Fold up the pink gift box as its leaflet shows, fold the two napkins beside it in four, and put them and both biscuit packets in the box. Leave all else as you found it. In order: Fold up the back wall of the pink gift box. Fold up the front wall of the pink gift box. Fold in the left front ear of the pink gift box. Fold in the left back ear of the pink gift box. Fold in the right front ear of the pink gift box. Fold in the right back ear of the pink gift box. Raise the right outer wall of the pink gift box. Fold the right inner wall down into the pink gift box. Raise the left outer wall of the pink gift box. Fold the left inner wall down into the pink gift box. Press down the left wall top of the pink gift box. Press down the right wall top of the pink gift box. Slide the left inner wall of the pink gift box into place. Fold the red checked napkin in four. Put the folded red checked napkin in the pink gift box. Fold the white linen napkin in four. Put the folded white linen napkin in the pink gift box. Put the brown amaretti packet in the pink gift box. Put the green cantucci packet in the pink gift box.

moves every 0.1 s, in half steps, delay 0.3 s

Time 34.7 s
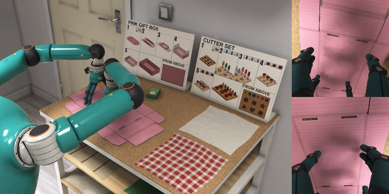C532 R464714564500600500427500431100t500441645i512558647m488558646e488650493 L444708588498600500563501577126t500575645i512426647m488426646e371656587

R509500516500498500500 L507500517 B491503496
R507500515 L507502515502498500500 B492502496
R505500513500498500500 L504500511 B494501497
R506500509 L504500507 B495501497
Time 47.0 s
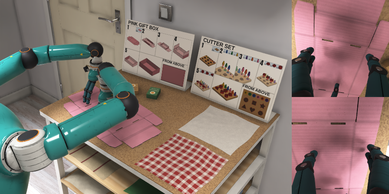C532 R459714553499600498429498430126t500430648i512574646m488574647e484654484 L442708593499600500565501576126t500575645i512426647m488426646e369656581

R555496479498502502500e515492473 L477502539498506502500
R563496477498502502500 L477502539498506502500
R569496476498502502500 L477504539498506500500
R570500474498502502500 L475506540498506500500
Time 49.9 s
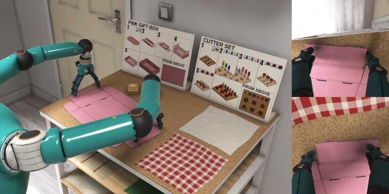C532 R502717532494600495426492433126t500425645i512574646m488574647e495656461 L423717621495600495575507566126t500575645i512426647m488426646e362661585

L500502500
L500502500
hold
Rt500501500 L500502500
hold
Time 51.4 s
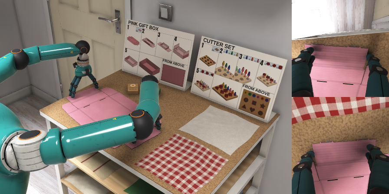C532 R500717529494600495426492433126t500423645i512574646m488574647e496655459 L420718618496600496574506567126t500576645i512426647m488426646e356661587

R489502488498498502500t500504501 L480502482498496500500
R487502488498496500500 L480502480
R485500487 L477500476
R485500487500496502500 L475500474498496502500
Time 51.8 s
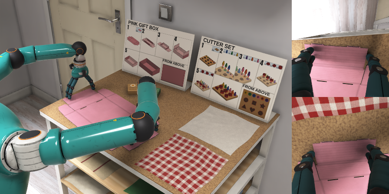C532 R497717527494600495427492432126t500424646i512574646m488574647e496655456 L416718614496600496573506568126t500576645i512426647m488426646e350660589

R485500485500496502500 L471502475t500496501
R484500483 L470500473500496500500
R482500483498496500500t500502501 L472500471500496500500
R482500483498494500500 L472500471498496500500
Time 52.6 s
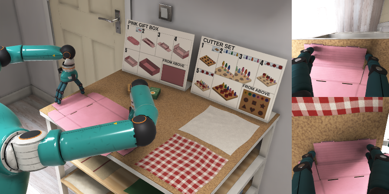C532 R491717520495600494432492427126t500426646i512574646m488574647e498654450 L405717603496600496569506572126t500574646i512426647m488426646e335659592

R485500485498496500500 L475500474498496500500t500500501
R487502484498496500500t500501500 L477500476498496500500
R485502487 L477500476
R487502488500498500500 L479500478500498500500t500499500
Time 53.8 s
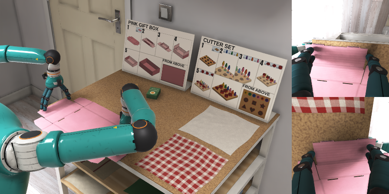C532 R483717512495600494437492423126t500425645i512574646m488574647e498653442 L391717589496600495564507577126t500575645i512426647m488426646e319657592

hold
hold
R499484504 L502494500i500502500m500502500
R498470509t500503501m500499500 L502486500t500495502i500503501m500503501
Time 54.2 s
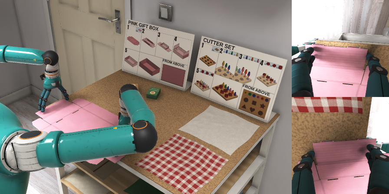C532 R481717511495600494437492423126t500425645i512574646m488574647e498653441 L390717587496600495563507577126t500576645i512426647m488426646e317657591

R496474509500504500500t500501500 L504482501t500492503i500505502m500506502
R495488505500508500500i500499500 L505482503t500492502i500505502m500506502
R493496504500512500500m500499500 L507484503t500498498i500503499m500503499
R491498504500516500500 L506486501t500500498m500501499
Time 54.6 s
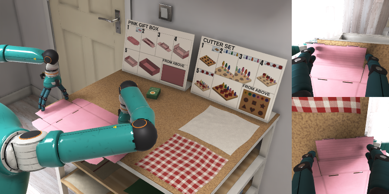C532 R481713512495600494437492423126t500427646i512574646m488573647e498652442 L390715587495600495563507577126t500573646i512428647m488428647e317656591

R489500504500520498500t500504501i500497501m500497501 L509492502498500500500t500500498i500501498m500501498
R486500503500522498500t500502500i500498500m500498500 L511496504t500498499i500503499m500503499
R482500504500522498500t500504501i500496501m500497501 L513500504498500502500t500496500i500505500m500504500
R480500502500524500500t500501499i500498499m500498499 L517500503496500503500t500497501i500503501
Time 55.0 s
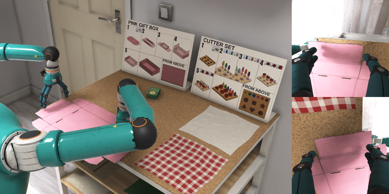C532 R479712513495600494429492430126t500427646i512572647m488572647e498652443 L391712587495600495563507577119t500568646i512432647m488433647e318655591

R478500500500526500500t500503501i500498501m500498501 L522500506496500503500t500488502i500509502m500509502
R476500501500528498500t500509502i500493502m500493502 L524500507496500503500t500497500i500505500m500505500
R471500500500530498500t500501500i500498500m500499500 L528502507496500503500t500499499i500503499
R469500498500530498500t500506501i500494501m500495501 L532502508496500503500t500498499i500501499m500502499
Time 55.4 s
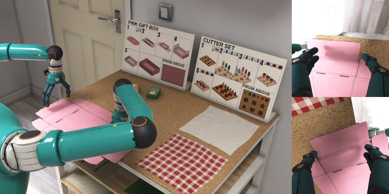C532 R475713513495600495418493444121t500431646i512568647m488569647e498652444 L394712588494600492563510577111t500564646i512437647m488436647e322656592

R467500496500532498500t500498498i500503498m500502498e497490507 L536500509496500503500t500494499i500503499m500503499
R463500497500534498500t500505501i500497501m500497501 L540500508496500503500i500504500m500507500
R458500496500534498500t500498498i500500498m500501498 L542502508497500505500t500493500i500505500m500505500
R456500496500534500500t500502500i500498500m500499500 L545502509497500505500t500495500i500509500m500505500
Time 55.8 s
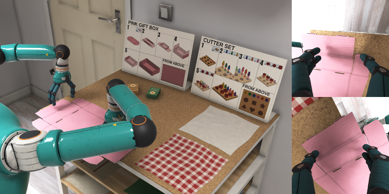C532 R469713513496600496407495464111t500436647i512564648m488565648e498652445 L401712590491599489563514577100t500559646i512442647m488442647e329657592

R455500497500536500500t500511501i500492501m500492501 L547502509496500503500t500493500i500505500m500505500
R455500499500536498500t500502499i500497499m500497499 L546500507495500503500t500493499i500508500m500508499
R455500499500536498500i500498499 L546500505496500503500t500493497m500505500
R455500501500534498500t500497499i500500499m500499499 L545502503496500503500t500494495i500508495m500505499
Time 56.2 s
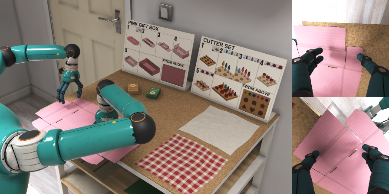C532 R460713512496600497401496489109t500437646i512563647m488564647e497650447 L410712592488598486562518576085t500551646i512450647m488449647e341659591

R456500503500534498500t500503500i500497500m500497500 L543502502496500503500t500494493i500505496m500506494
R456500503500532500500t500512501i500491501m500492501 L541502500497500505500t500494492i500505493m500507493
R460500504500530500500t500501500i500499500m500499500e491490528 L536502499i500504493m500505493
R462502505500530498500t500505500i500495500m500495500 L532502498498500502500t500497496i500505493m500504493
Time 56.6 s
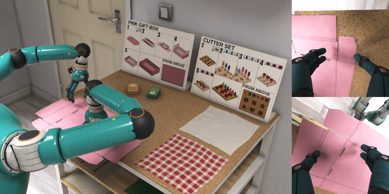C532 R450713512497600498401498515103t500439646i512559647m488560647e497650452 L420713593486597482562523575068t500542642i512458644m488456646e353660588

R465502507500526498500t500497499i500502499m500501499 L528502496496500503500i500505493m500504493
R467500509500524500500t500501500i500498500m500498500 L525502495496500503500i500505494m500505494
R471500510500524500500t500497500i500501500m500501500 L521502494t500500499i500504496m500505496
R471502510500522498500t500500499 L517502495498500500500t500498497i500503498
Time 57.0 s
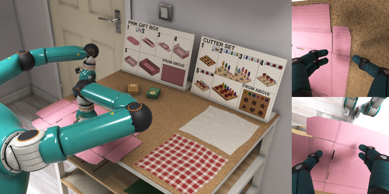C532 R441713513498600499407499538091t500446646i512554647m488555647e495648459 L427713592483596480561526575055t500536635i512464636m488464636e364660584

R476502511500520498500t500504500i500497500m500497500 L515504493t500497496
R478500511500518500500t500501500i500499500m500498500 L513504491t500496497m500501499
R480500510500516500500t500503500i500498500 L513508491500500502500t500498500i500503499m500501499
R482502512500514500500t500499500i500501500 L511510494t500496500i500505498m500504498
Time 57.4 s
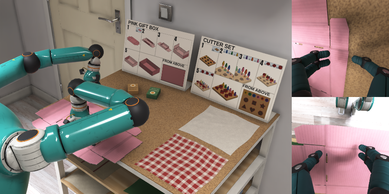C532 R435713515499600499415500553093t500445646i512554647m488555647e492648466 L432713591482596477561529574049t500535632i512469631m488469631e371661580

R482512514500508500500 L509512492500500500500t500501501i500501500m500501500
R482518514 L507512495t500498499i500501500m500502500
R487514509 L505508495t500500499i500497501m500498501
L502502498
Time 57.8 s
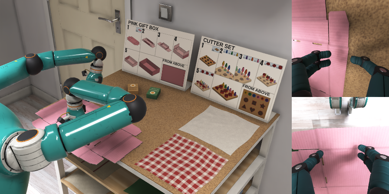C532 R431714518499600499422500562089t500447646i512553647m488553647e490648471 L434715589481596477560530574042t500531630i512473630m488472630e374662578

hold
hold
R500502500
R500506500
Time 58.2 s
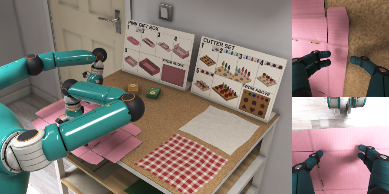C532 R429716519499600499422500563090t500446646i512553647m488553647e489650475 L435716588481596477560529574043t500531629i512471631m488471631e375663577

R500506498
R500506498
R502504500
R502504500
R500504500
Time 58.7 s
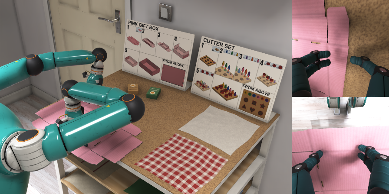C532 R429717519499600499422500562090t500446646i512553647m488553647e489650475 L435716588481596477560529574044t500531629i512470631m488470631e375662577

hold
R500502500
hold
R500502500
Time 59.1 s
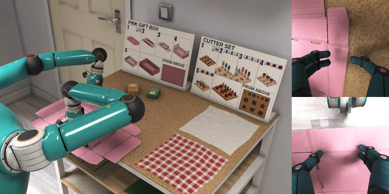C532 R429718519499600499422500562090t500446646i512553647m488553647e489651475 L435716588481596477560529574044t500531629i512470631m488470631e375662577

hold
hold
Rm500500499
R500502500
hold
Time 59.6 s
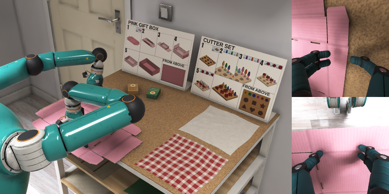C532 R429718519499600499422500562090t500446646i512553647m488553647e489651474 L435716588481596477560529574044t500531629i512470631m488470631e375662577

R500504500
Rt500500499
hold
R500502500
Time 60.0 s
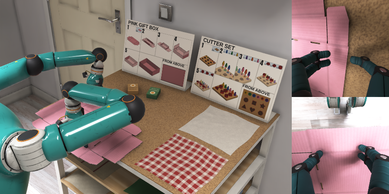C532 R429718519499600499422500562090t500446646i512553647m488553646e489651475 L435716588481596477560529574044t500531629i512470631m488470631e375662577

Rm500501501
hold
R500502500
hold
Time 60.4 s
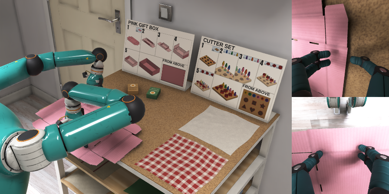C532 R429718519499600499422500562090t500446645i512553647m488553646e489651475 L435716588481596477560529574044t500531629i512470631m488470631e375662577

hold
hold
L500504500498500500500
L498508498
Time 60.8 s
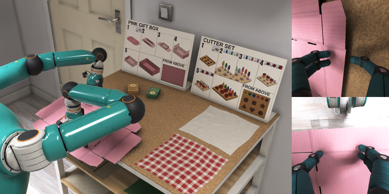C532 R429719519499600499422500562090t500446645i512553647m488553647e489651475 L435716588481596477560529574044t500531629i512470631m488470631e375662577

L497510496496500503500
L497510495496500503500
L494510491496500503500
L490508490498500502500
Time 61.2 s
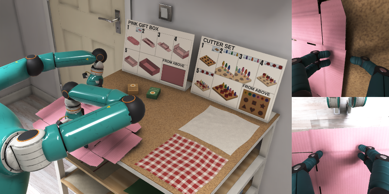C532 R429719519499600499422500562090t500446645i512553647m488553647e489651475 L435717588481595476560530574044t500531629i512470631m488470631e375663577

L489506488
L489504486
L487502486
L487500486
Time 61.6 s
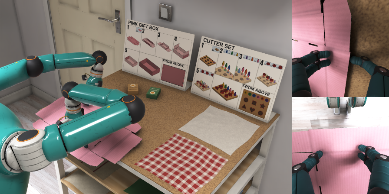C532 R429718519499600499422499562090t500446645i512553647m488553647e489651475 L433719586479594475560533573044t500531629i512470631m488470631e374664578

L489500488
L492500489
L492500491
L495500493
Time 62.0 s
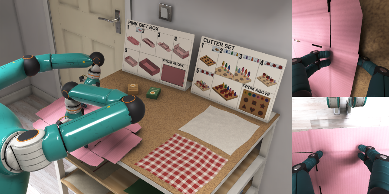C532 R429719519499600499422499562090t500446645i512553647m488553647e489651475 L431719583479595475560533573044t500531629i512470631m488470631e370665580

hold
hold
L500500500
hold
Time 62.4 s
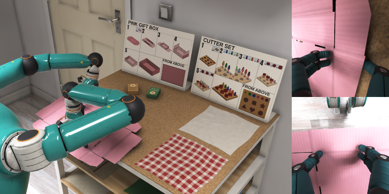C532 R429719519499600499422500562090t500446645i512553647m488553647e489651475 L429719581479594475560533573044t500531629i512470631m488470631e368665582

R500500502
R503492504
R505484507
R510482510e500484498
R513484514500502500500m500499500
R517488523
